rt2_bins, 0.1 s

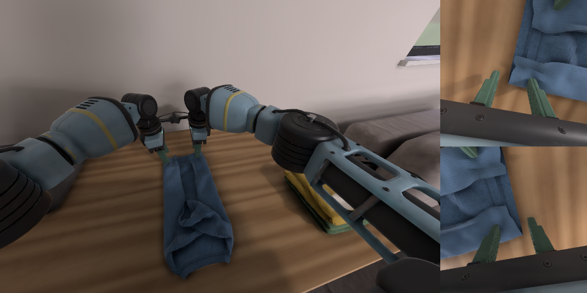R 703 -54 792, 6 14 -99, 100 -1 6, 45. L 705 63 791, 8 -12 -99, -100 0 -8, 46. Base. Head -16 38. Camera 243 -23 1166, 76 -21 -62, -27 -96 0

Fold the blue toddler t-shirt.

0 128 128 124 128 129 128 151 128 127 124 128 128 128 150 128 128 128 128 128
